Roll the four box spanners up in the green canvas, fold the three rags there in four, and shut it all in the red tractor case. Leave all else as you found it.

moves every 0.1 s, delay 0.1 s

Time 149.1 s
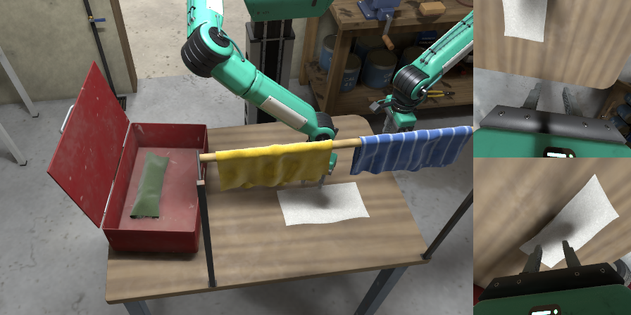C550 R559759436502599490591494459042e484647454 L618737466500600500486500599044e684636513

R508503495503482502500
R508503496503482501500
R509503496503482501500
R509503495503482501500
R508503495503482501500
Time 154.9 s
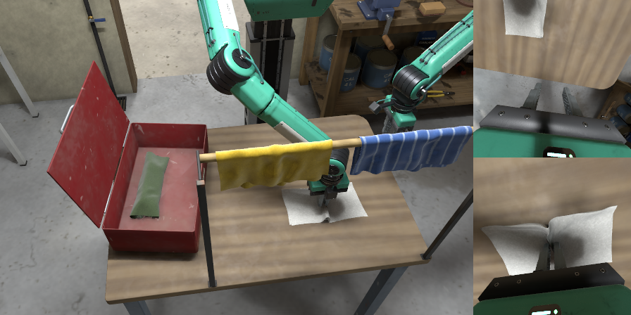C550 R568775430500600500599500514008e498666460 L618737466500600500486500599044e684636513

hold
R499502502500500500505
hold
R499502501500500499497
hold
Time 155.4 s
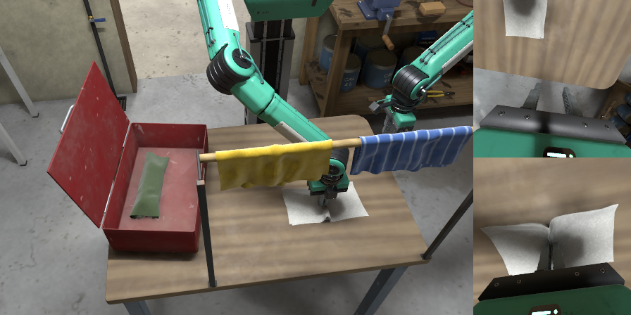C550 R568775430500600500599500514005e498666460 L618737466500600500486500599044e684636513

hold
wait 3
R498501502
R498499502
R498495501e502496499
R499491501
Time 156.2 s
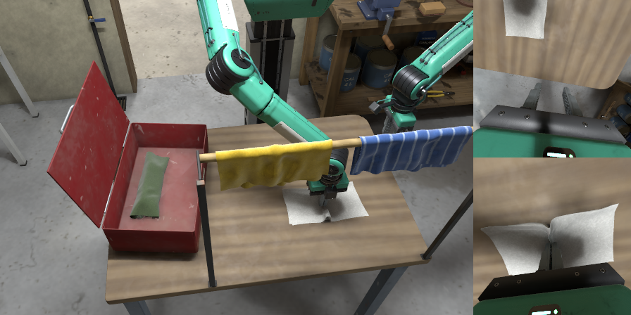C550 R568775430501600500599499514002e497666459 L618737466500600500486500599044e684636513

R499486501
R498486502
R499485501
R499485501
R498484501
